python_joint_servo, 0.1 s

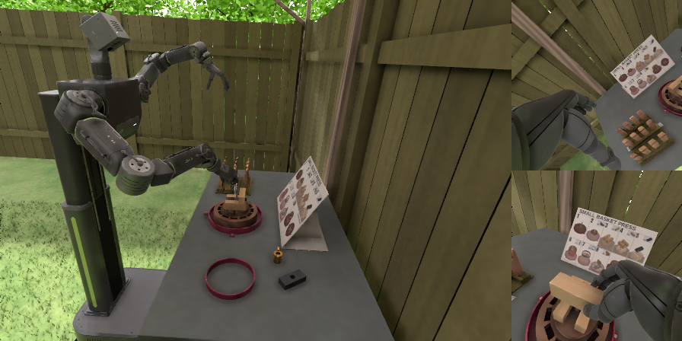R joints 55 31 -77 101 29 -56 86, 539 3 210, 1 44 -90, 100 -2 0, 23, tips 13 19 105, 20 55 106, 5 55 105, -9 36 47, -18 35 43. L joints 14 112 12 114 104 -71 29, 429 375 560, 0 0 -100, -100 0 0, 81, tips 13 10 103, 18 -89 104, 3 -90 105, -11 -90 102, -24 -88 86. Torso joints 853. Base. Camera 663 -1047 715, -1 92 -39, 100 3 5
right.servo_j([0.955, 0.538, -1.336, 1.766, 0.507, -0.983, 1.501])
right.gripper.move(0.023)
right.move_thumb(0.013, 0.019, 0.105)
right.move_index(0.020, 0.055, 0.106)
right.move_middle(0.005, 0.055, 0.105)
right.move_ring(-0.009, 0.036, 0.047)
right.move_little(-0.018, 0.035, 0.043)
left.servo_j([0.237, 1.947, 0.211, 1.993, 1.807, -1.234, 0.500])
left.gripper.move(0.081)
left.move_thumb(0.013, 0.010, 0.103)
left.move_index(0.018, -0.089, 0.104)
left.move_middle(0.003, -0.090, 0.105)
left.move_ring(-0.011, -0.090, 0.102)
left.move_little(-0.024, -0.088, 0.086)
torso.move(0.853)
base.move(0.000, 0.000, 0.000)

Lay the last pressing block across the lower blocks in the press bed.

right.servo_j([0.882, 0.500, -1.353, 1.684, 0.426, -0.901, 1.510])
right.gripper.move(0.009)
right.move_thumb(0.014, 0.033, 0.102)
right.move_index(0.019, 0.048, 0.104)
right.move_middle(0.005, 0.050, 0.103)
left.servo_j([0.237, 1.948, 0.211, 1.994, 1.807, -1.234, 0.501])
